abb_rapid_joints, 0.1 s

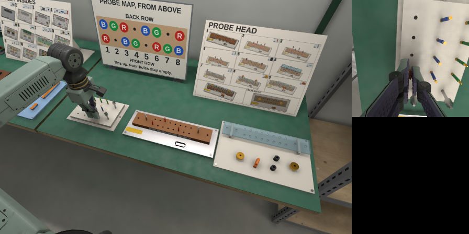R joints -85 99 88 94 81 91 75, 654 325 46, 0 0 -100, 100 9 0, 4. Torso joints 585. Base. Camera 280 -122 621, 60 20 -77, 30 -95 -1
MoveAbsJ [-84.8,99.0,88.4,94.3,80.9,90.9,75.1], vmax, fine, tool0;
g_MoveTo 3.8;
Set_torso [584.8];
Set_base [0.0,0.0,0.0];

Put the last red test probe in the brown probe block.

MoveAbsJ [-84.8,99.4,88.0,94.2,80.5,91.3,75.2], vmax, fine, tool0;
g_MoveTo 0.0;
